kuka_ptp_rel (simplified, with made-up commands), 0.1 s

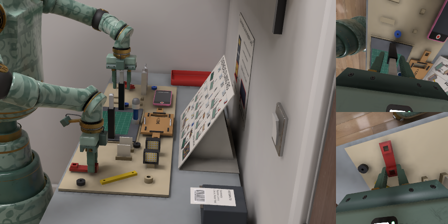R joints 65 63 -88 107 92 -83 73, 401 -331 32, 0 0 -100, 3 100 0, 26. L joints 68 37 -75 110 106 -116 18, 424 144 119, 0 0 -100, 100 0 0, 42. Torso joints 356. Base. Camera 655 -1549 741, -3 92 -39, 100 5 4

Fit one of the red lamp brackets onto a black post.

R: PTP_REL {A1 1.65, A2 -0.19, A3 0.27, A4 1.78, A5 1.84, A6 -2.59, A7 2.44}
R: GRIP(0.4)
L: PTP_REL {A1 1.78, A2 0.45, A3 -0.17, A4 1.02, A5 2.01, A6 -0.80, A7 1.23}
